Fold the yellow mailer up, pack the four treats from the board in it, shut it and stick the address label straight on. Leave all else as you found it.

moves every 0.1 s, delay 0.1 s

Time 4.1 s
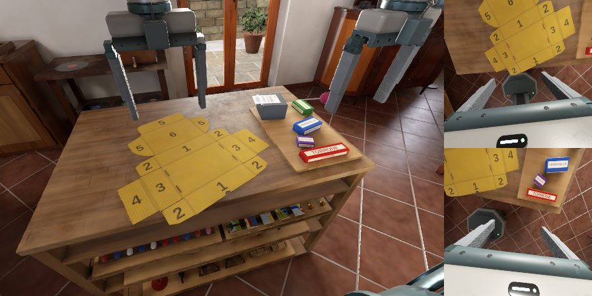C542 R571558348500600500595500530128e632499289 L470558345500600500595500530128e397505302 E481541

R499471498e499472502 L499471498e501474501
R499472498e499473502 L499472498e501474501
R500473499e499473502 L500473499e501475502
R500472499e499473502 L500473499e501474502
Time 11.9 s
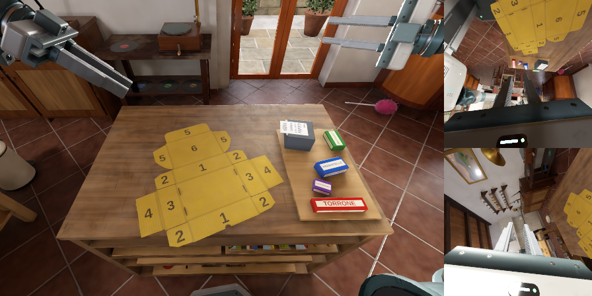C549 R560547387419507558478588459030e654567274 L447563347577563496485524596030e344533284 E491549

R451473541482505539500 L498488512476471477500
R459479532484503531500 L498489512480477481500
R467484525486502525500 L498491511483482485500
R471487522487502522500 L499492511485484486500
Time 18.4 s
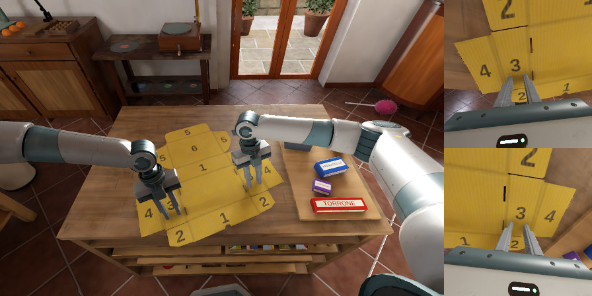C549 R528672352516597480593491535030e595595333 L454672324516597479593492535029e372568315 E491549

R479506507500512500500 L468506539501511500500
R475506509500513500500 L463506547501513500500e501499501
R474506509500513500500 L463506548501514500500e504500503
R478505506500512499500 L470506541502512499500e504501503
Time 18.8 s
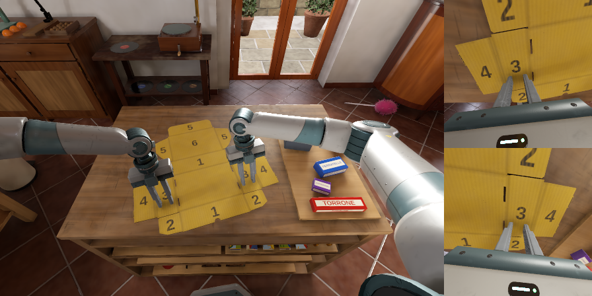C549 R523672355514597479597492525030e590596335 L446672334514596477596492526029e371567315 E491549

R482505504500509499500 L476505532502510499500
R488506502500506500500 L484506521
R492504501 L490504513
R496496500500502500500 L494497507501502500500
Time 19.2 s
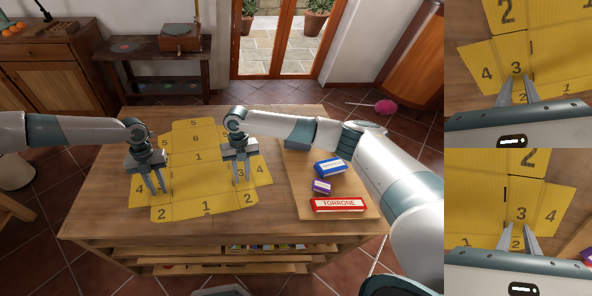C549 R517672357512597477599491514029e585597336 L439672345512596476599492514029e372567316 E491549

R498488498501501500527 L496488501502501500527
R505485488504500503500 L498485489506500501500
R512485475508500507500e538494488 L500485473510500502500
R518488464511500510500 L501488462513500502500
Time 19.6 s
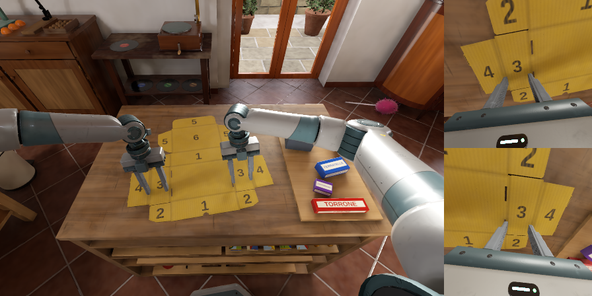C550 R518669353510597479599493512056e588596334 L438670344511597479599492513056e371564313 E491549

R520491460513500511500 L502490458514499503500
R519494461513500511500 L502493458514499503500
R517494465512500511500 L502494461513499502500e484496485
R512496474508500508500 L501496472509499501500
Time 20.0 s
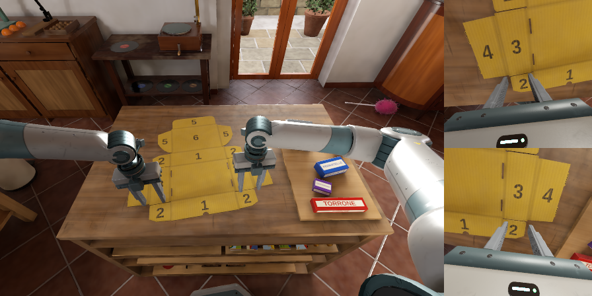C549 R523667342498600494599502512056e604596327 L437667332508600495599493512056e363560308 E491549

hold
hold
hold
hold
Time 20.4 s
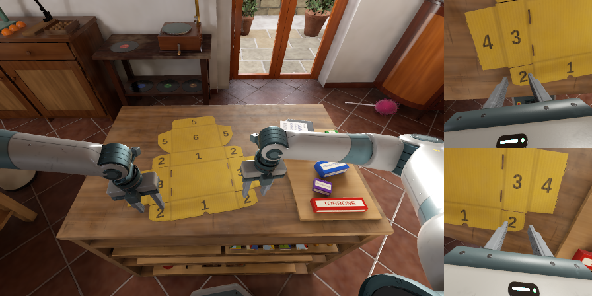C549 R525666337493600500599507512056e613596321 L438666327507600502599492513056e360560305 E491549

hold
R499511502499499500500 L501511498500499500500
R497521506499497500500 L501521498499498500500
R496526506 L501526499
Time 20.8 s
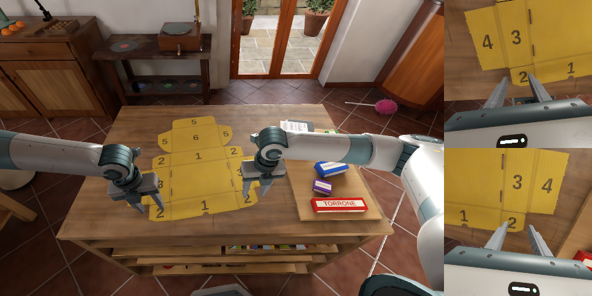C549 R525667338493600499599507513056e613596321 L438667326507600501599492513056e360560305 E491549

R497521504 L501521500
R497513500 L503513500
R495505498 L505505499
R491504497 L510504500
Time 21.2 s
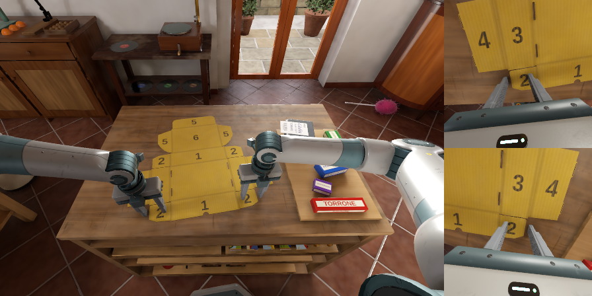C549 R524673340494600499599506515057e611600321 L438673327507600501599493515057e361565306 E491549

R487504496 L514504501500500499500
R486502496 L515502501
R487500496 L513500501
R490493497 L509493500e501494502
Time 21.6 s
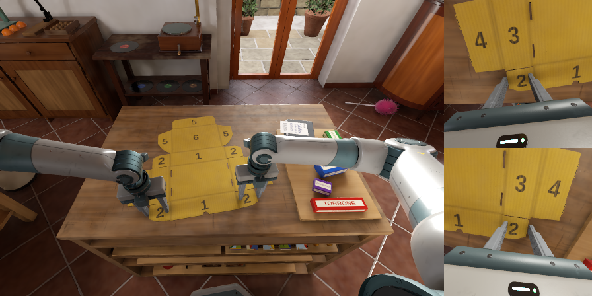C549 R522673339496600499599504514057e608600322 L440673327504600501599496515058e364566309 E491549

R491485497 L509485500e499491500
R489477497 L511477501e499486501
R486472496 L514471501e502484503
R482471495 L519471502
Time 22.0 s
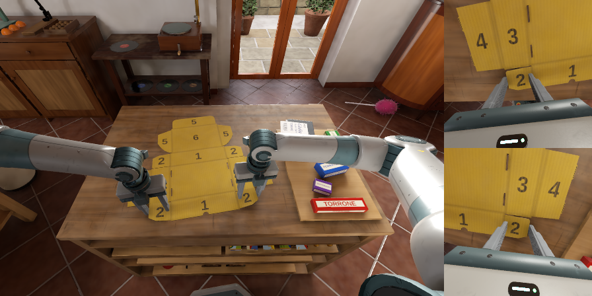C549 R521669339496600499599504514059e608599323 L441669327504600500599496515059e365563309 E491549

R480474494 L520474502
R488487496 L512487501
R501502498499500504500 L499501498
R518518501499500505500 L482517496501501495500
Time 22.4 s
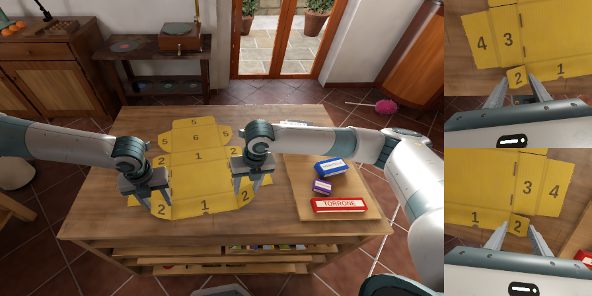C549 R518662339496600499599504515058e604596327 L444662328504600500599496515058e366558311 E491549

R527526503499500507500 L473526494501500494500
R520525502499500508500e531503477 L480525495502500492500
R506518500499500508500 L495518497502500491500
R492509497499500508500 L509509500502500492500
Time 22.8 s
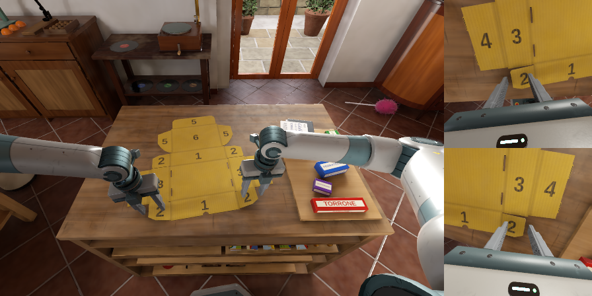C549 R524669339489599498598512514056e613598320 L438669326511599501598489515056e359562304 E491549

R486501497499500508500 L515501502501500492500
R485488497498500510500 L515488503502500491500e494496494
R487477497498500512500 L513477502502500488500
R485469496498500514500 L515469501503500486500
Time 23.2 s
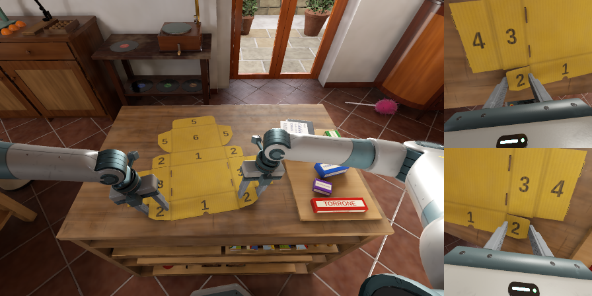C550 R521669339479598496597521514057e615599317 L441669327520598502597479514057e356565301 E491549

R481468495498500515500 L519468502503500485500
R477470495498500511500 L524471503502500489500
R474474495499500506469 L526474504501500494468
R474482495499500504500 L526482504501500497500
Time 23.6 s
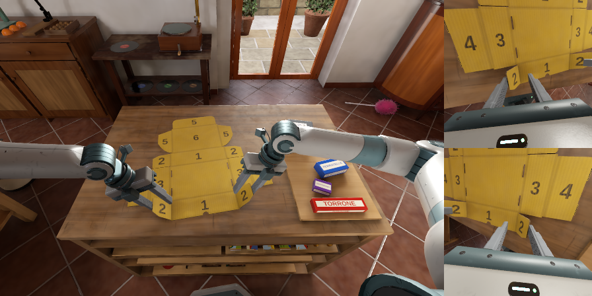C549 R515660338466594494593535514057e619597316 L447660328534594505593465514056e352562296 E491549

R477491495 L523490503501500497500
R477498495499500504500 L523498503501500496500e511505512
R474502494499500505500 L526502503501500495500e512508513
R473506494499500506500 L528506503501500494500e513512513
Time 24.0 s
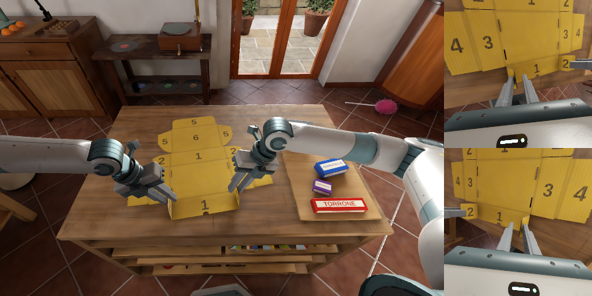C549 R507657337462592494591538513026e614597319 L455657329538593506592462514024e355562300 E491549

R474510494499500506500 L527510503501500494500
R478513495500500505500 L524513503501500494500
R480516495500500504500 L520516502
R484518496500500503500 L516519502501500497500
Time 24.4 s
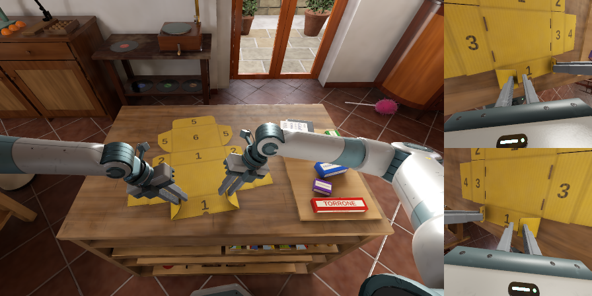C549 R498660335457590493589544513026e610602319 L464660330543590506589456513024e359566303 E491549

R487520497 L513520501
R491521498 L509521501
R494520498 L506520500
R497515498 L504515499
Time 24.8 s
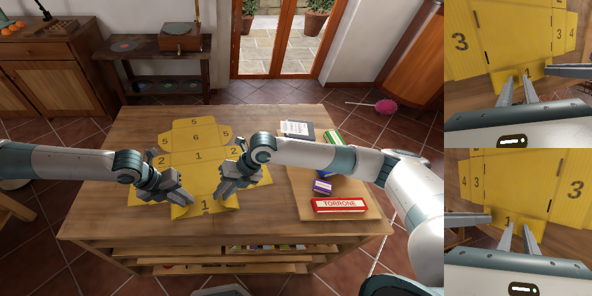C549 R494666335455589493588546513025e607607319 L468666331545589506588454513024e362572305 E491549

R499506499 L501507499500500501500
R503488500501500497500e497490508 L497488498499500503500
R508472500501500493500 L492472498499500506500
R516459502502500488500 L484458497498500512500e503458511
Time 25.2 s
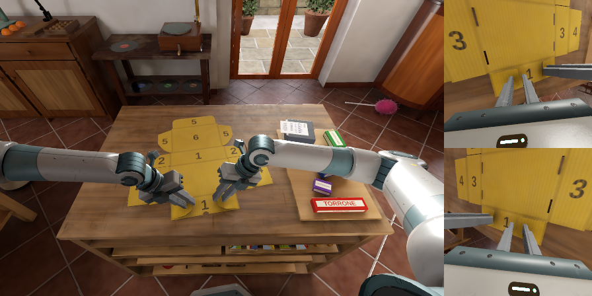C549 R494667335456590493589544513026e606608318 L468667331543590506589456513024e363574306 E491549

R524455504503500484504 L475455496497500516505e505451512
R535460512503500484500 L463460498497500517500e501451506
R544469520502500485540 L452469503497500515540e491458496
R550479529502500487540 L444479510497500513540e486468487
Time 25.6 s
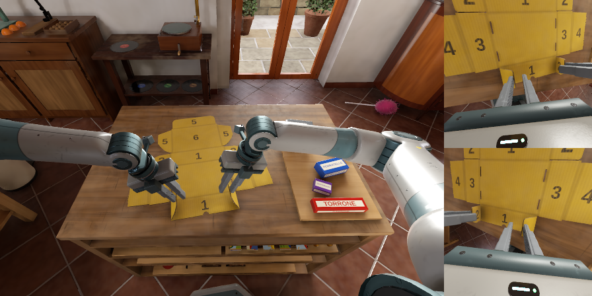C549 R502654337471596496595529514044e605598325 L459654331528596504595471514024e364561309 E491549

R549487536502500488531e512480501 L441487517498500511540e485476485
R547496541502500490500e513480500 L442496523498500510539
R543504545501500491500 L443504527498500509500
R542508548501500492500 L445508530498500509500
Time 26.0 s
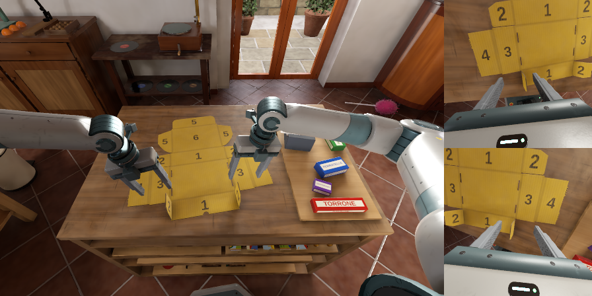C549 R519651349484599497598516514090e610590326 L441651337516599502598483515090e359551304 E491549

R540511548502500492500 L446510531499500508500
R538516544502500493500 L450516529499500508500
R533523538502500493500 L456523525499500507500
R524532525 L469533516e505515506
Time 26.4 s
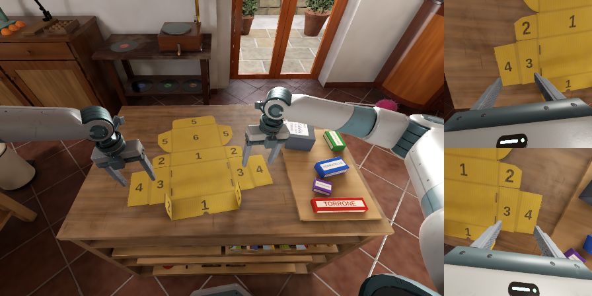C549 R532655364492600498599508515090e612586326 L423655348508600500599492515090e356551301 E491549

R514538514e495513498 L482538508
R507530504 L492530502
R503517501 L497516500
hold
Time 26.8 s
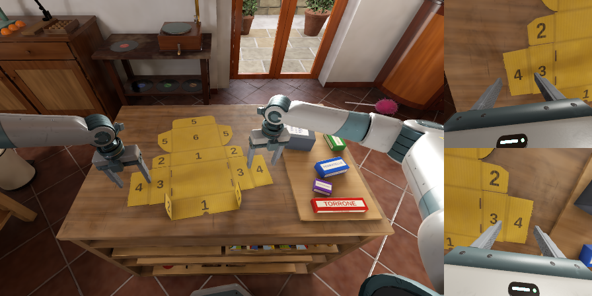C550 R537666368495600498599505515090e612589325 L417666351505600500599495515090e358556302 E491549

hold
hold
R500499499
R499505499 L501505500
R498515500501500500500 L503515501501500500500
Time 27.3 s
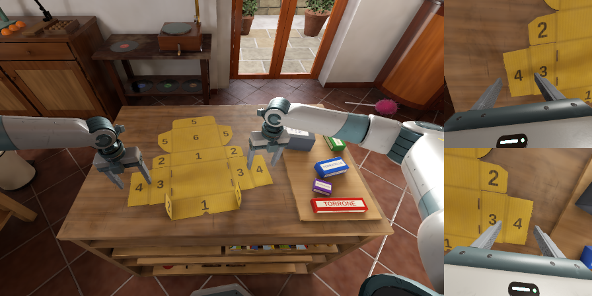C549 R537667369495600499599505515090e612590325 L417667351505600500599495515090e358557303 E491549

R497521500 L503522501
R497521500 L503522500
R496515500 L504515500
R495508499 L505508500
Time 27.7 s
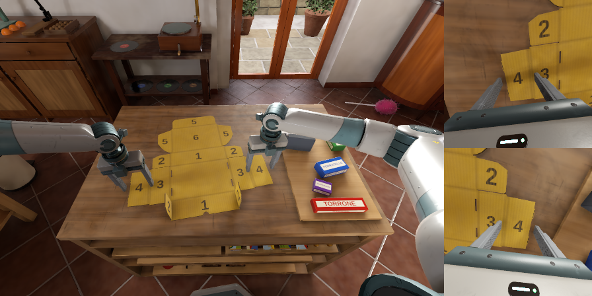C550 R536672369495600499599505515090e610593324 L418672352505600501599495515090e359560304 E491549

R492504498 L508504500
R488503497 L512504501
R486502496 L514502501
R489501497 L512501501
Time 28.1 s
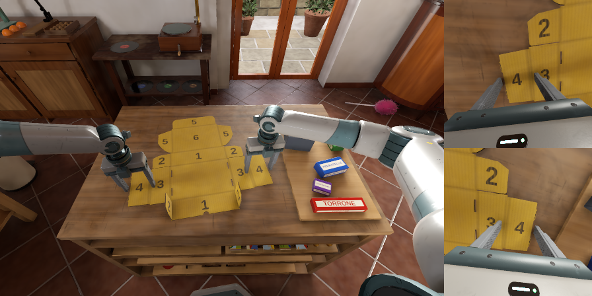C549 R535674370497600500599503515090e608594326 L419674352503600501599497515090e361562307 E491549

R492499497 L508499500
R494497498 L506497500
R494493498 L505493500
R494487498 L506487500
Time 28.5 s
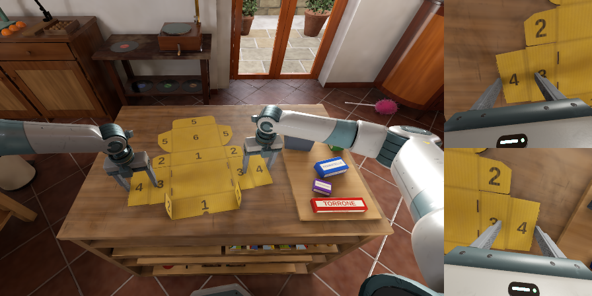C549 R533674369497600500599503515092e607594326 L421674352503600500599497515091e362562307 E491549

R493480497 L507480500
R491474496 L510474500
R487470496 L513470501
R483468496 L518468502e504482505
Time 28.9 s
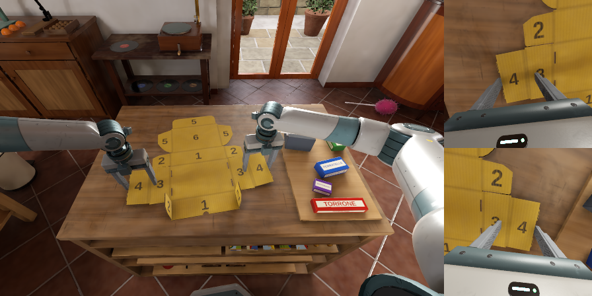C550 R533669369497600500599503515092e608592326 L421669352503600500599497515091e361559306 E491549

R479469495 L521468503
R476471495 L524471503
hold
R496498498e498498502 L504498500
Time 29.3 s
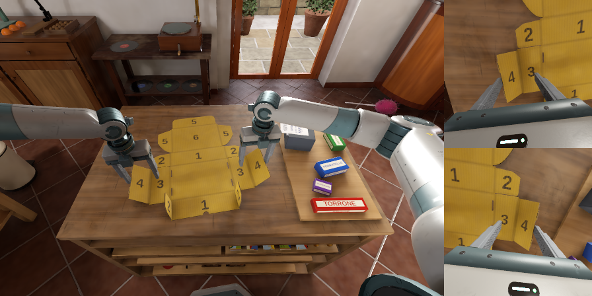C549 R528659368497600500599503515091e605589329 L426659353503600501599497515090e363553308 E491549

R509515501e506503495 L491515497
R517526502 L483526496
R517520509 L480520502
R516502521 L478502514
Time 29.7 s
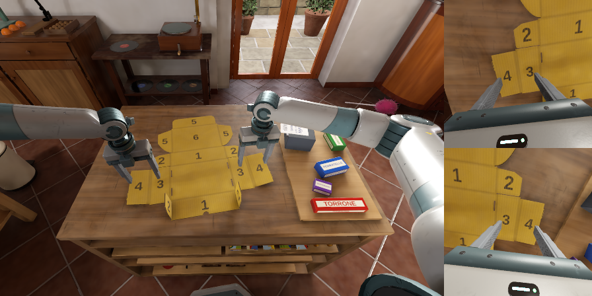C550 R528662368496600499599504515090e606589328 L426662353504600501599496515090e362555307 E491549

R506485535500500500466 L483485530501500500466
R491475545 L494476546
R474479548500500501500 L508479555e530496526
R461489549500500502500 L520489559500500498500
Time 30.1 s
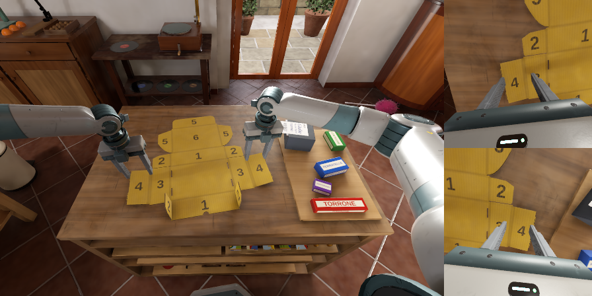C549 R531660378495600499599505515056e604588330 L420660361505600501599495515057e362555307 E491549

R459506541 L524506552
R466523529501501502500 L521524538501500498500
R478529515 L515529522
R489522506 L508521510
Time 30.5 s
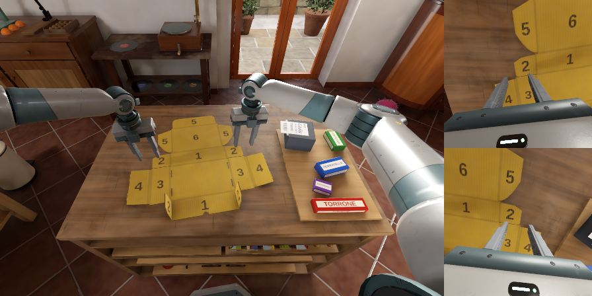C550 R519660392493600498599507515056e589587337 L427661378507600500599493515056e374558316 E491549

R496510501
L501502500
hold
hold
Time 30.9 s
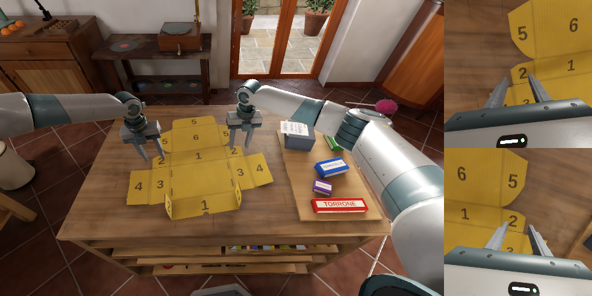C550 R517666394493600499599507514056e585591338 L429666381507600501599493515056e378562318 E491549

hold
hold
R500511499500499500500e494503501 L501510499e507507504
R499521500 L502521500e511515506
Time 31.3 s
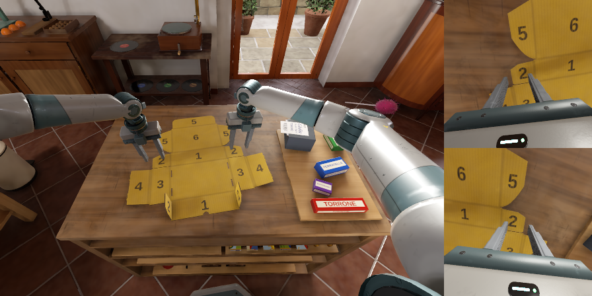C550 R517666394493600499599507514056e585591337 L429666381507600502599493515056e378562318 E491549

R499525500 L502525500499500500500e512517505
R498521500 L502521500e511515505
R497512499 L503511500
R495505497 L505505499
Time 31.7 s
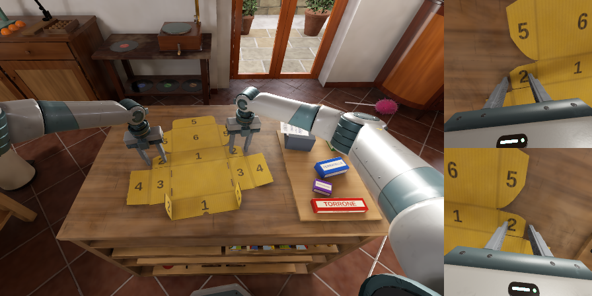C550 R516673394493600499599507515056e583593337 L430673381507600501599493515056e380566319 E491549

R491504496 L509504500
R487504496 L513504501500500499500
R485502496 L514502501
R487500496 L513499500
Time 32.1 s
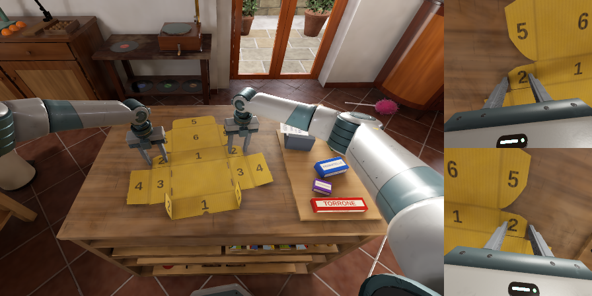C549 R515673395495600500599505515058e581593339 L431673382505600501599495515057e382566321 E491549

R490493497 L510493500
R491486497 L509485500
R489477496 L511477500
R486471495 L515471500
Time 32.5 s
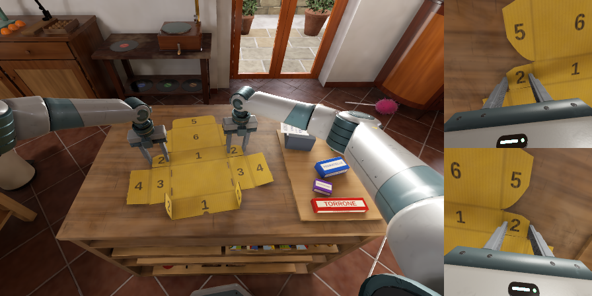C550 R514671394495600499599505515058e581593338 L432671382505600501599495515058e383565320 E491549

R481470494 L519470501
R479473494 L521473501
R488486496499499503500 L512486500
R501502498 L500501498e497504498
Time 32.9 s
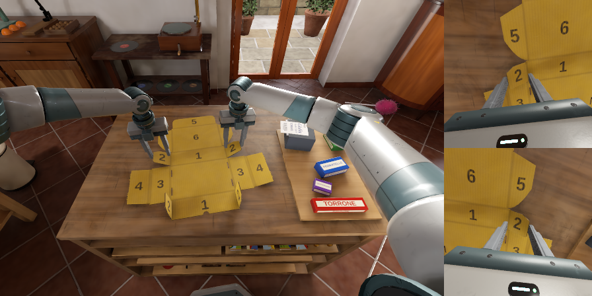C549 R510662394495600500599505515058e580589340 L436662383505600501599495515057e383561322 E491549

R518518501499499504500 L483518495501500496500e487511491
R527526503499500506500 L473526493501500494500
R520524502499500508500 L480525494501500492500
R506517499499500508500 L494518497502500491500
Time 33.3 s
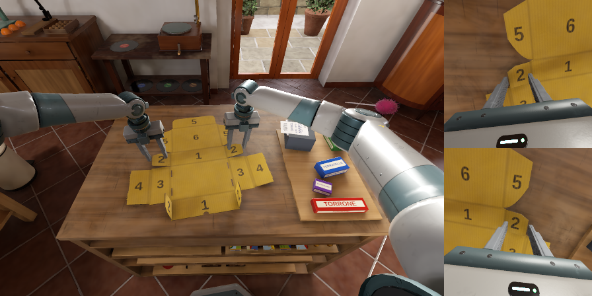C550 R515668394491600498598509515056e583591338 L431668381509600501599491515056e380562319 E491549

R492509497499500508500 L509509500502500492500
R485501497499500508500 L515501501502500493500
R485489497498500510500 L515487502502500491500
R486476497498500512500e508496499 L514476501502500488500
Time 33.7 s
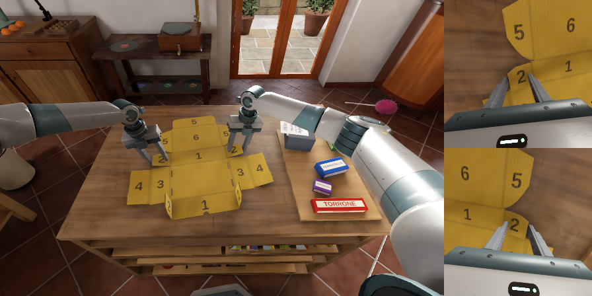C550 R514671394483599497597517515056e586595336 L432671381517599503597483514056e376568317 E491549

R485468496498500514500 L515469501503500486500
R481467495498500514500 L519467502503500485500
R477470494498500511500 L523470503502500489500e496496497
R474474494498500506469 L526474504501500493469
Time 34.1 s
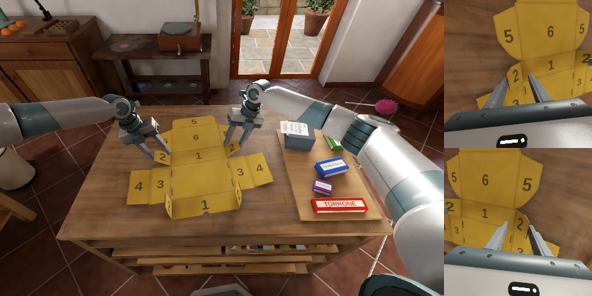C550 R509662393468595496594532514056e590593335 L438662382532595505594467514056e371567313 E491549

R475481494499500504500 L525482504
R478490495 L523490503500500497500
R478498495499500504500 L524497503501500496500
R474502494499500505500 L527501503501500495500
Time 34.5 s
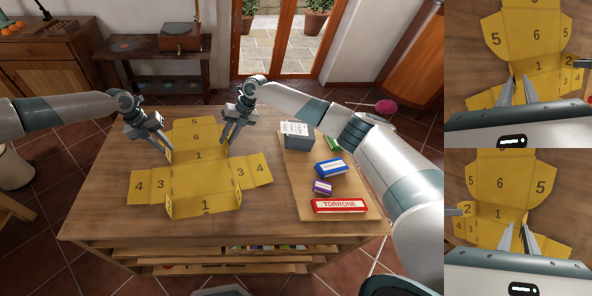C550 R501657392464593494592537514026e587593336 L445657383537593505592463514025e372566314 E491549

R473506493499500506500 L528506504501500494500
R474509494499500506500 L526510504501500494500
R478513495500500505500 L523514503501500495500
R480516496500500504500 L520516502501500496500e514515507
